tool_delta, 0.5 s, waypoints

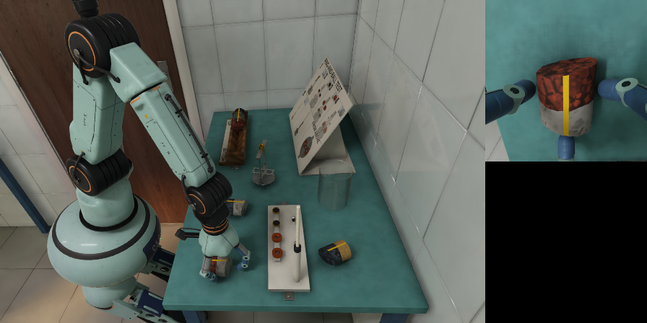R -112 694 473, 0 100 -1, 59 1 81, 67, tips 0 -41 147, 36 21 146, -36 21 147. Base. Camera 1545, -6 61 79, 100 9 0

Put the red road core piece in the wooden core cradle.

R500500503500500500467t500515497i484490496m517490496 B500500500
